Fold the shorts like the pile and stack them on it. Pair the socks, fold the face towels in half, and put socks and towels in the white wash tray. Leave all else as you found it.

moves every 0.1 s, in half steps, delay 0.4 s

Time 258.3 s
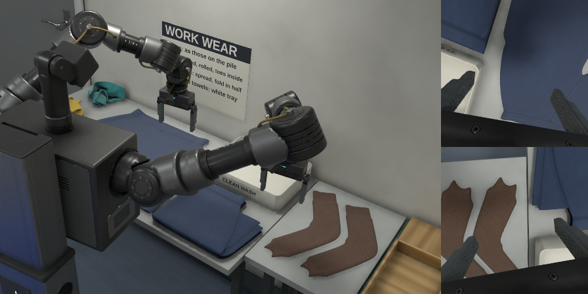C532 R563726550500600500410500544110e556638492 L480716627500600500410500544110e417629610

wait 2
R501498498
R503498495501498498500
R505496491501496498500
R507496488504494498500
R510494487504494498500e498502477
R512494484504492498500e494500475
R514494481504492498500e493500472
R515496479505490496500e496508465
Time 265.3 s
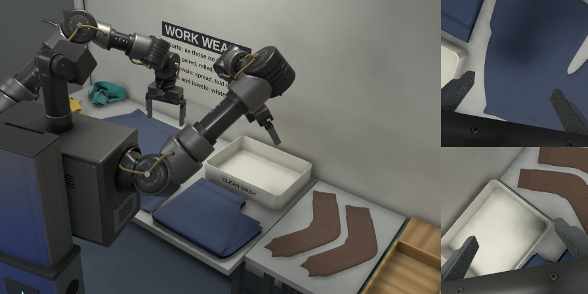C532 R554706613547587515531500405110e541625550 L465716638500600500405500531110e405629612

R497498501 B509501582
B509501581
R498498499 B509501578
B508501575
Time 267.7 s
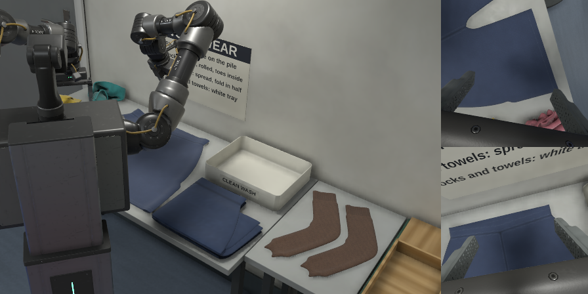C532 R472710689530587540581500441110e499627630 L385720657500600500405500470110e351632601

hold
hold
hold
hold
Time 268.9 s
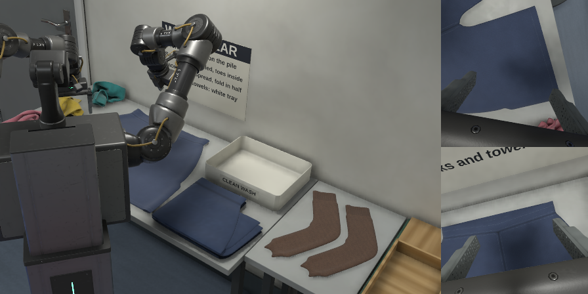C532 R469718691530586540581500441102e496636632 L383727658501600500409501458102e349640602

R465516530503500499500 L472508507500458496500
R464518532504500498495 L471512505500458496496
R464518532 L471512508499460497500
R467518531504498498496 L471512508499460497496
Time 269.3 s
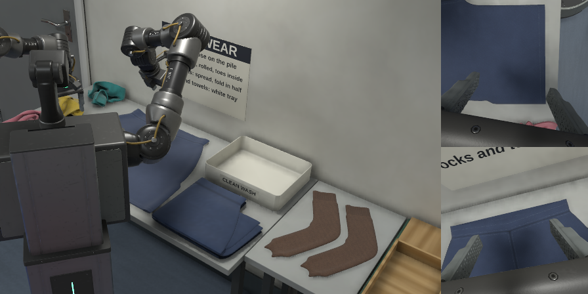C532 R461721697531585542580500441094e487638637 L377729659503600500425502434094e343642603

R471520529 L474514508499460497500
R471522529504500498496e456514515 L475514506499460497496
R468522529 L474516508499460497500
R468522529504500498496 L474516508500460496496
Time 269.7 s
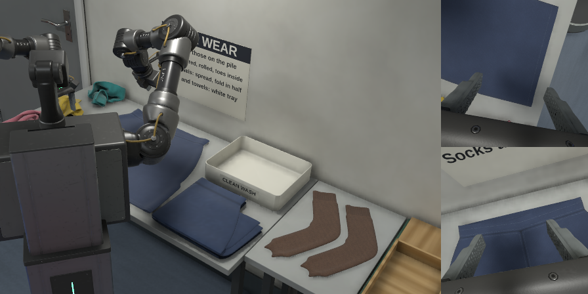C532 R454725704532584544581500441085e478642641 L371731661505600501446504416086e336645605

R471522529 L474518508500460496500
R473522528504498498496 L474518508499460497496
R473524528 L476518509499458497500
R472524530504500498496 L476520509499458497496
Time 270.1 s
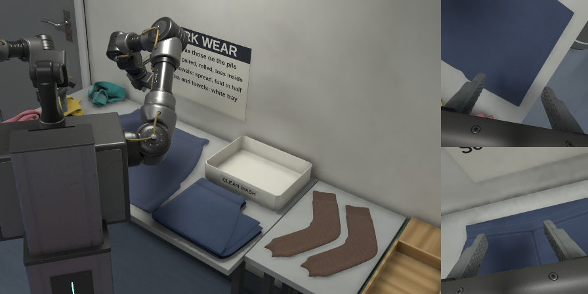C532 R449729709533583545581500441077e469645644 L367734662507600502468504405078e330649607

R474526531 L477520507499460497500
R473526528504500498496 L477520507499460497496
R476526528 L477518507499460497500
R476526528504498498496 L478520510499460497495
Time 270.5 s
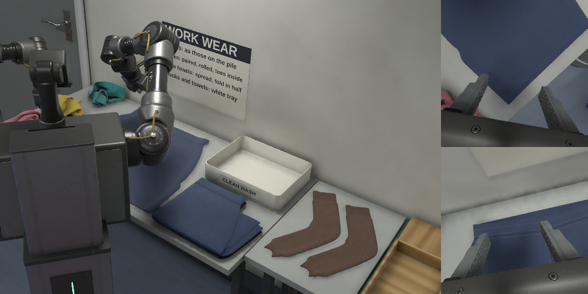C532 R444733715534582547581500441069e462651647 L362738664508600504496504400070e324653608

R478526529 L478522510500460496500
R478528529503500499496e473544514 L479524508500460496496
R478530529503500499500e474548515 L479526508499462497500
R479532530504500498495e473552514 L480526509499462497496
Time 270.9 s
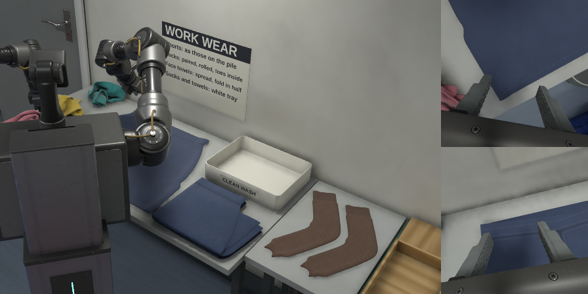C532 R439739720535580548581500441061e454657650 L357741665509599506524504403061e319657609

R481534531e472552511 L480530509499462497500
R484536530504500498496e475558510 L479532508499462497496
R484536530e476558509 L480536506499462497500
R487538529504500498496e475560506 L483534508499462497496
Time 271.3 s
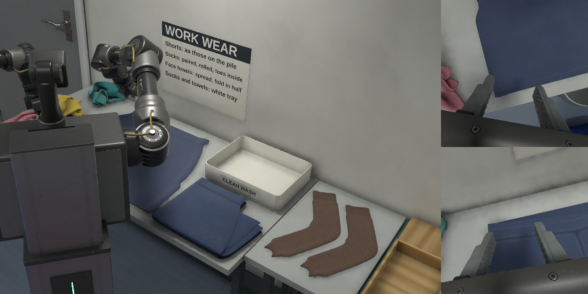C532 R434745727536579550581500441052e448666652 L353747667509599508552502414053e315662610

R487538532e470562503 L483536508499462497500
R488536528e469560500 L483534508501464498500
R493524519503500499500 L488524504501476498500
R496510507
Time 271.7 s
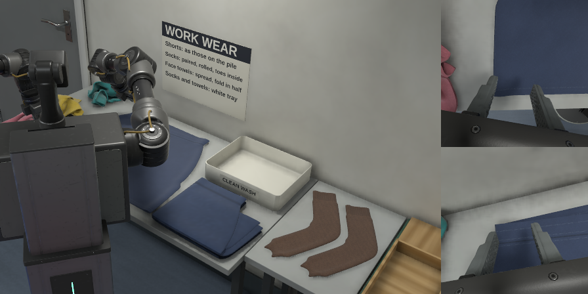C532 R431752732537578551581500441044e443678654 L349753669509599510570501428045e312668611

hold
hold
hold
R503520499 L500522500
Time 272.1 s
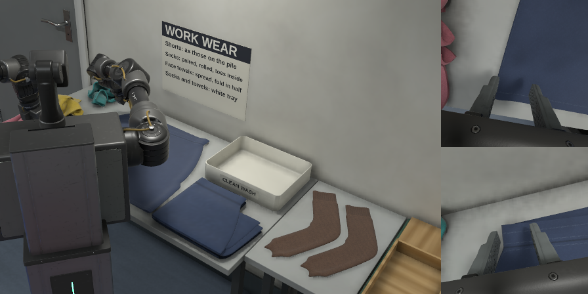C532 R429757736538577552581500441044e438686654 L347758670508599511581500442045e310672611

R506540499e506532506 L498540499
R507548500e506540506 L499548497
R506540501 L498538499
R503528499 L499528497
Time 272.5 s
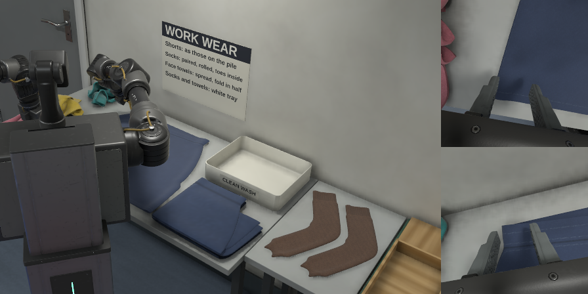C532 R430759736538577552581500441044e438686654 L347760670508599512581500441045e310673611

R499520497 L499520497
R498512499 L500512500
R500510500 L500508500
L500506500500500500497
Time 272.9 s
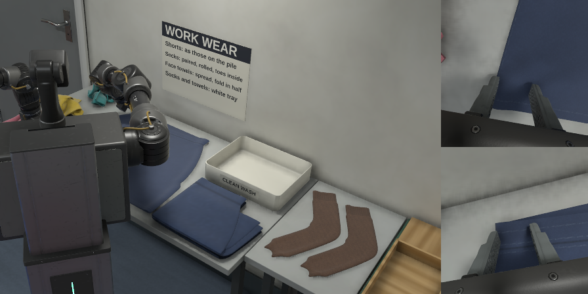C532 R431766736538577552581500441044e439693655 L347767670508599511581500441045e309678612

L500506500500500500490
L499506502500500500490
hold
L497504501499500502509
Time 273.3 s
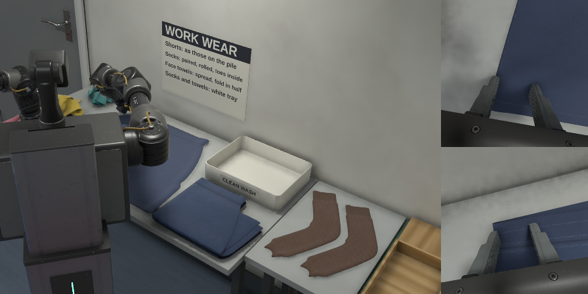C532 R431767736538576552581501441044e439694655 L347769669508599512581500441044e309679612

hold
L499506502
hold
L500504500500500500500
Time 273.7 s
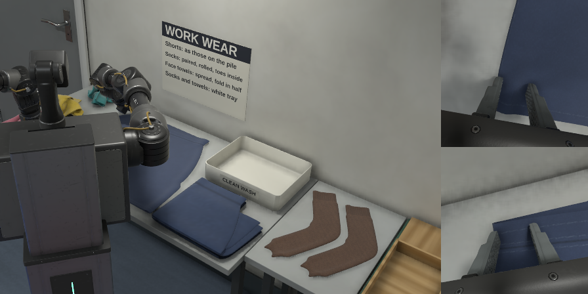C532 R431767736538576552581501441044e439694655 L347769669508599511581500441035e309679613

hold
hold
R501508498498500499494 L503506499500500500494
R504508498498500499490 L504506498500500500490
R505506496 L504504498
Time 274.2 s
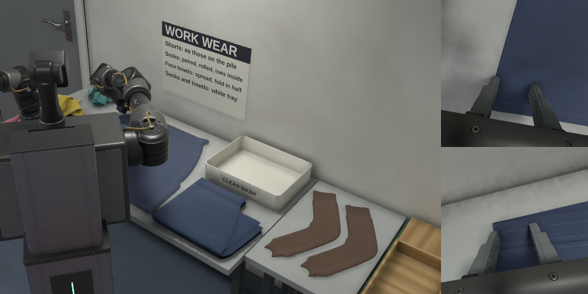C532 R431767736538576552581501441044e439694655 L347769669508599511581500441044e309679613

R507508497499500502493 L504504498500500500493
R508508495 L505506496
R505506496497500501495 L505506496499500502496
R507506497 L505506496
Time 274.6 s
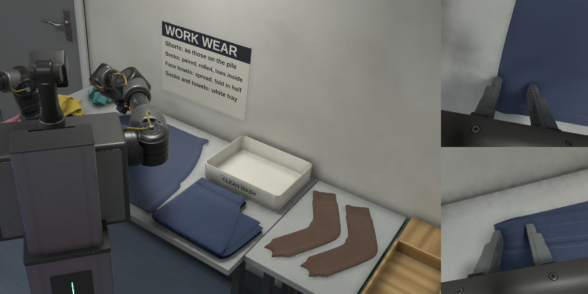C532 R431767735538576552581500441034e440694655 L347769669509599512581500441034e309679612

R507508497498500499494 L505506496500500500494
R508506495 L505504496500500500500
R508506495500500500495 L505506496500500500495
R507508497 L507506497
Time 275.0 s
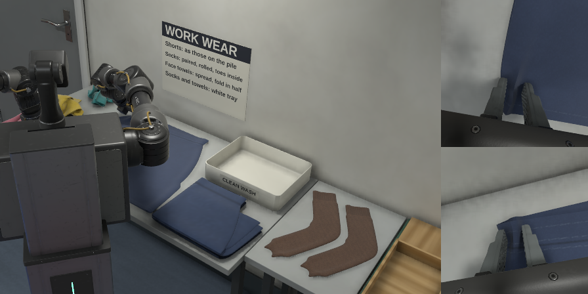C532 R432767735538576552581500441023e441693655 L348769668508599512581500441023e310679613

R507508497497500501494 L505506496500500500495
R508508495497500501500 L506506494
R509508496 L506506494
hold
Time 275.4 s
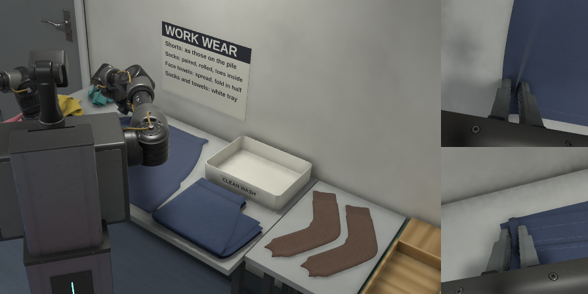C532 R433767734538576553581500441013e444692656 L349768668508599512581500441013e309679612

hold
hold
R506508499
L503506499
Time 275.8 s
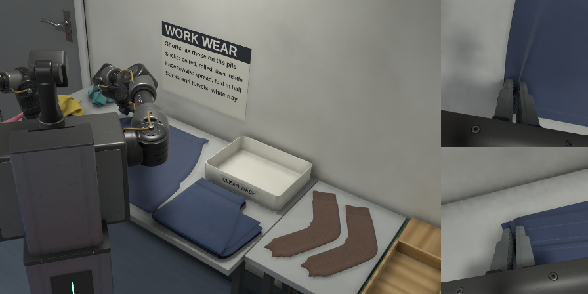C532 R434767733537576553581501441007e446691656 L350768667508599512581501441007e309679612

hold
hold
hold
hold
hold
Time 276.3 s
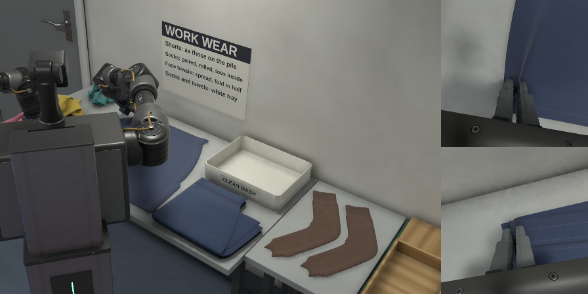C532 R434767733537576553581501441007e446691657 L350768667508599512581501441007e309679612

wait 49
R506494499499500497500 L504480498
R506478499502500497500 L505454496
R507466497505500496500 L508434495
R508460495505500496490 L510434492
R509460494504500498500 L511436490497500501500
R510464495504500498500 L513438490
R511466493504500498500 L518440485
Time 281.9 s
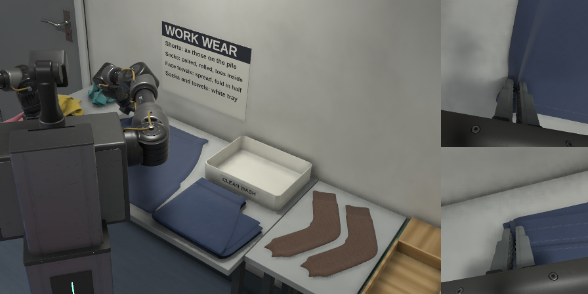C532 R435764733539575554581500441006e447688657 L351762667508599512581500441006e309674611

R513468490505500496500 L522440483
R513466490 L524444480
R515468488504500498500 L527444479
R517470487504500498500 L531448477499500502500e520454487
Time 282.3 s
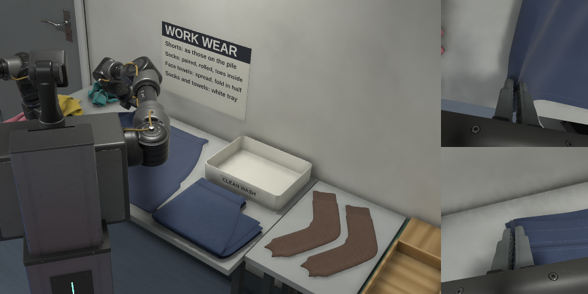C532 R436757732540573555581500442005e450683657 L354749664508599511581500441006e311666610

R520472487507500497500 L534448476e527446483
R520472487e518466494 L536450473e527448483
R521472485504500498500e514460492 L537450471499500502500
R522472483504502498500e517462492 L538454469
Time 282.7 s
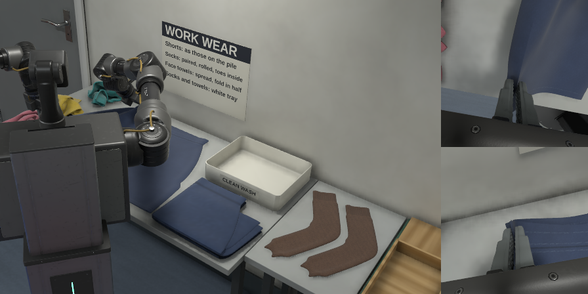C532 R439750729541571558581501442005e455678656 L359738661508599511581500441006e313659607

R525476482e525470494 L542456470e528462485
R525478482504500500500e524468491 L546460467e533456480
R526478481e522464490 L547462466497500501500e535460482
R528478477503500499500e522468490 L546464463
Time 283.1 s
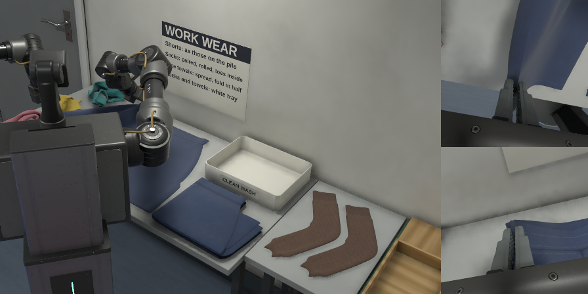C532 R443745726542568560581501442005e459671655 L366728655507599511581501442006e318650604

R528480477503500499500 L549466462499500502500
R529484480503500499500 L552470461499500502500
R531486479503500499500e524474491 L555472461
R531486479503502499500e517468487 L555476461499500502500
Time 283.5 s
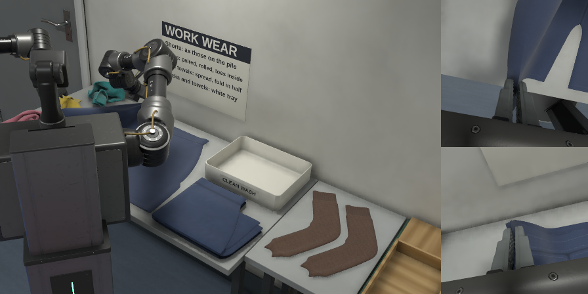C532 R448741723542567561581503442005e464664653 L374722649506599510581501442006e324642601

R531488477503502499500e520470487 L554478458e542474486
R531488477503500499500 L555484456496500502500e548470480
R534490476502500501500 L557484457e548474483
R534494476503500502500 L558488458e545484488
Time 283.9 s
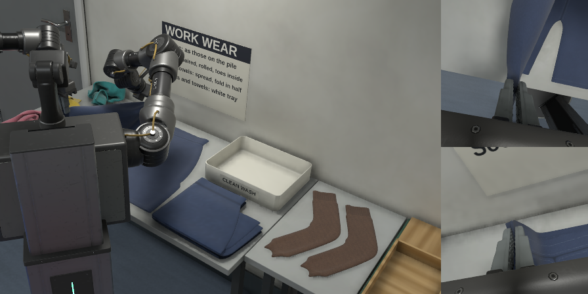C532 R454737718542566563581504442005e469659652 L386715641505599510581502442006e331638599

R534496476 L558492458499500502500
R531496477 L557496457
R531498477502500501500 L558498456498500503500
R531502477 L558502456
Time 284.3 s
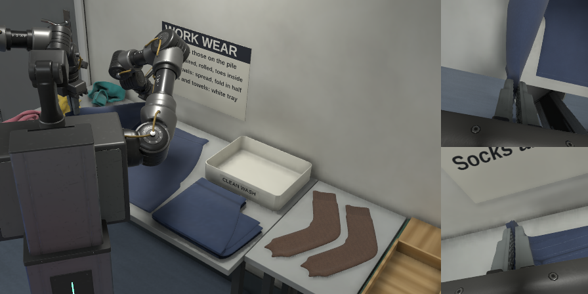C532 R461736714542565564581506442005e476656649 L397712633504600508581502442006e340633596

R530502478501500503500 L555504461
R521502485 L536504473497502501500
hold
hold
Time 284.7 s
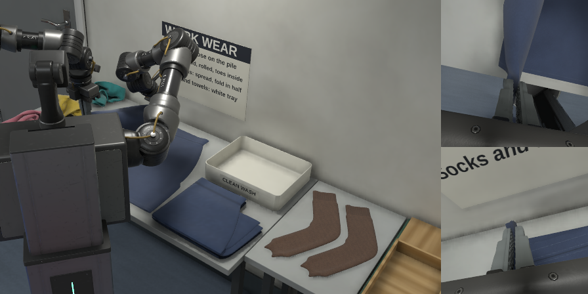C532 R467735709541564565581507442005e483655648 L409712625502600507581503442006e350632595

L497498501
hold
hold
hold
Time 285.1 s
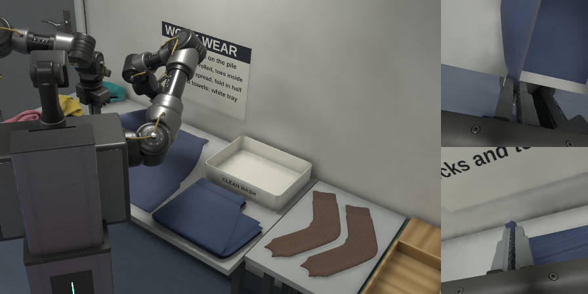C532 R470736707540565565581508442005e486654647 L413713621501600506581503441006e354632595

hold
L500498500
L501498498
hold
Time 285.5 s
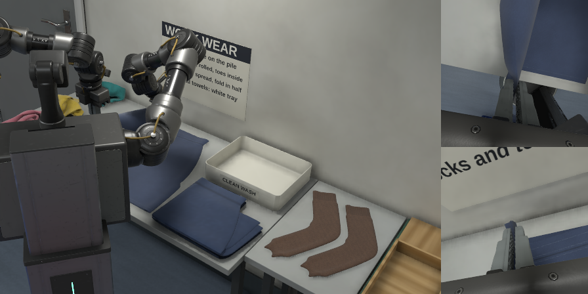C532 R469736707540565565581508442005e486654647 L413712621501600506581502441006e353632595

hold
hold
hold
hold
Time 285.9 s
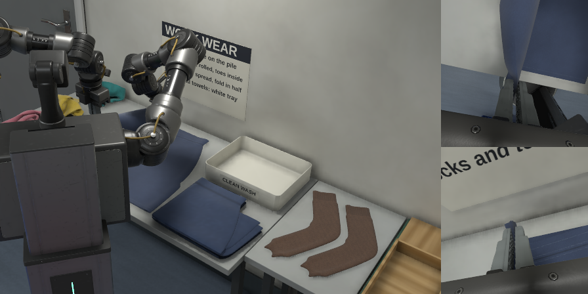C532 R469736707540565565581507442005e486654647 L413712621501600506581502441006e354632594

R496500502 L497500501500498500500 B500500499
R495500504 B499500498
R492498505 L494500501 B499500495
R492498505 L494498501 B499500493
R490498505502498501500 L493498503 B498500491
R485502509 L492500505500498500500 B498500490
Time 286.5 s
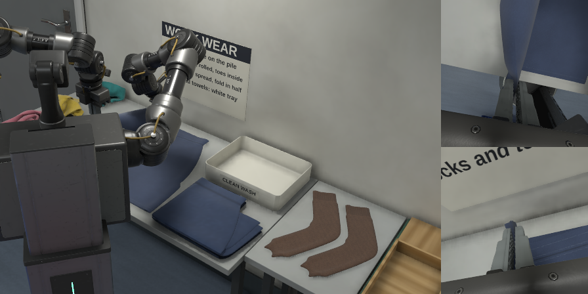C532 R469736708541565564581507442005e486654647 L413712621501600506581502442006e354632595

R479500511500496500500 L488500504500496500500 B497500488
R473500514500496500500 L485500505500496500500 B497500486
R469498516500496500500 L481500507500494500500 B497500484
R465498518503494499500 L480498506502494501500 B497500483
